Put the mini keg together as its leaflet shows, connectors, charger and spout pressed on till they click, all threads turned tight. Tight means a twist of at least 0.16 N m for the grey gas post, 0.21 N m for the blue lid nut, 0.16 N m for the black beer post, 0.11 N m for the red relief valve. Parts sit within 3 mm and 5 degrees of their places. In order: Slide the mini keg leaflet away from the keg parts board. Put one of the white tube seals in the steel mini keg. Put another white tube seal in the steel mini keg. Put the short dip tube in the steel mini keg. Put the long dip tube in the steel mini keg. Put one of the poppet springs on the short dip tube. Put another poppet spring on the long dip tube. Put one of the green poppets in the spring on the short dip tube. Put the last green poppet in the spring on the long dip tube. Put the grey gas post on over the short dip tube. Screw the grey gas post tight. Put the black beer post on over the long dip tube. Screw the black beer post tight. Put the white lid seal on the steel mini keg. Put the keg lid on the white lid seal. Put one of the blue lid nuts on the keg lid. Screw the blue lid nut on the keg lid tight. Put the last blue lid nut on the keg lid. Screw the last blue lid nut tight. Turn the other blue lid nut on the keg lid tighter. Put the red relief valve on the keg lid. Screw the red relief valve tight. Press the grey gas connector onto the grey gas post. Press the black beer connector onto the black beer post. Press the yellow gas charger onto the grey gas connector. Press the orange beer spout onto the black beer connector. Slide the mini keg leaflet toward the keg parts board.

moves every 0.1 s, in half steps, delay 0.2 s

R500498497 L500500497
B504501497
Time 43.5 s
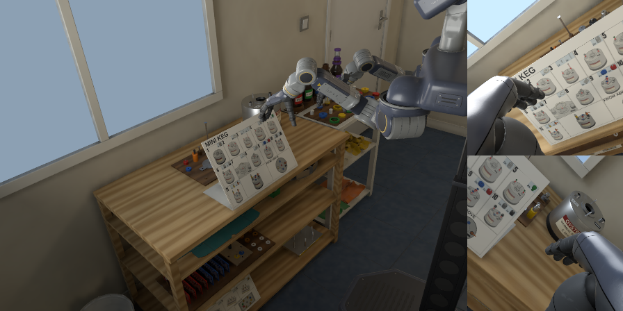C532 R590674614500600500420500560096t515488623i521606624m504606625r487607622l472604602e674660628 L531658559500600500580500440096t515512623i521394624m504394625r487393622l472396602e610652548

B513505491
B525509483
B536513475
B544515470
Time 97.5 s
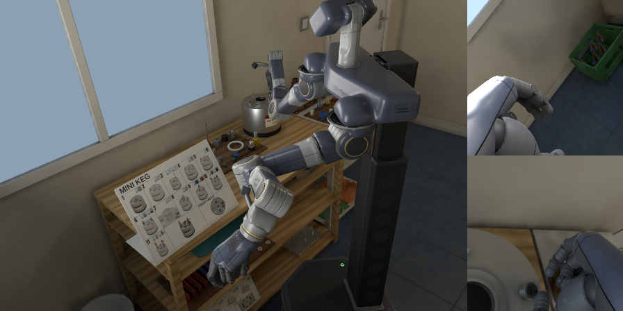C532 R533695728500600500493500600010t517529606i517565608m506544574r490541566l478539559e539683636 L486682403500600500593500538044t515483624i524424626m507423625r490460566l479461560e502660478

Rt501493509i498509511
Rt501480517i497524517
Rt500467515i498533513
Rt498468507i500526504
Ri501516499l501500501
Rt498490499
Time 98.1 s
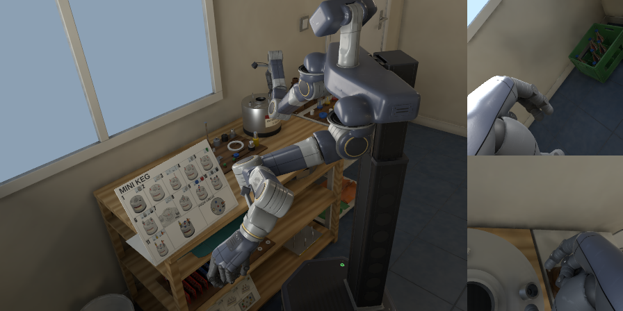C532 R533695728500600500493500600059t517498624i514599625m506544574r490541566l478539559e539683636 L486682403500600500593500538044t515483624i524424626m507423625r490460566l479461560e502660478

hold
hold
hold
hold
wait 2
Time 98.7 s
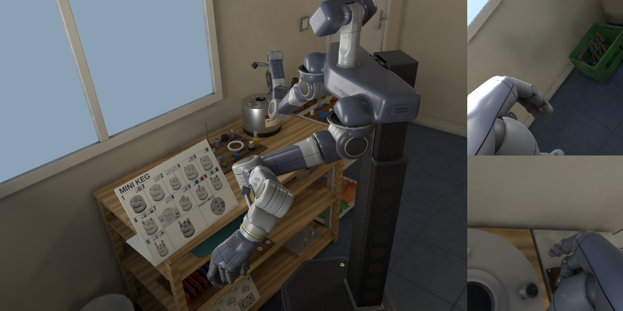C532 R533695728500600500493500600072t516488623i515605624m506544574r490541566l479539560e539683636 L486682403500600500593500538044t515483624i524424626m507423625r490460566l479461560e502660478

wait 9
R492482490t500509502i500490502
R477470478t500516502i500482502
R450474460500502500500t500515501
R428486441500504500500t499510500i500489500
R417492431t499509499i500490499
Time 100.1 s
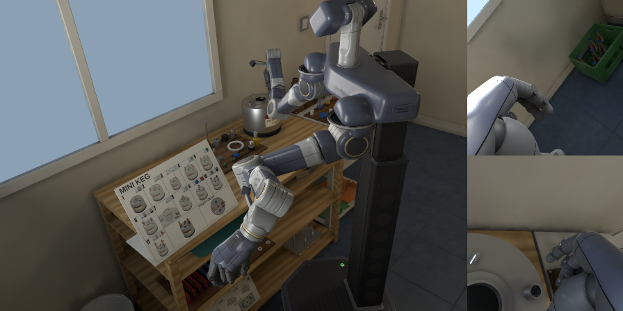C532 R527691723500600500494500600050t516502625i515589626m506544574r490541566l479539560e536683635 L486682403500600500593500538044t515483624i524424626m507423625r490460566l479461560e502660478

R415494430503502499500t500511500i500489500
R415494430t500511500i500488500
R415494430500502500500t500511500i500488500
R415494430500504500500t500509500i500488500
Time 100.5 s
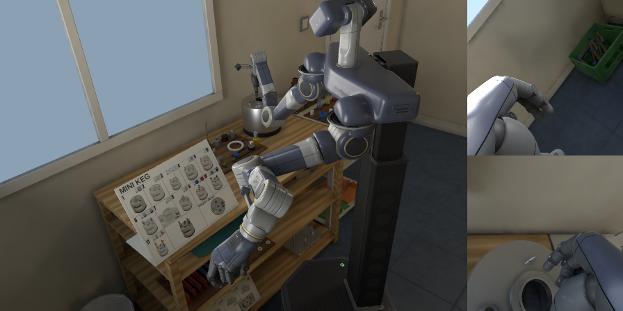C532 R506689706500600502496498600029t515515625i515574626m506544574r490541566l479539560e529688625 L486683403500600500593500538044t515483624i524424626m507423625r490460566l479461560e502660478

R415494430t500509500i500495500
R415492430502502501500i500498500
R414492432502502501500t500504499i500494499r500500499l500500499
R414494432500502500500t500503500i500498500r500499500l500499500
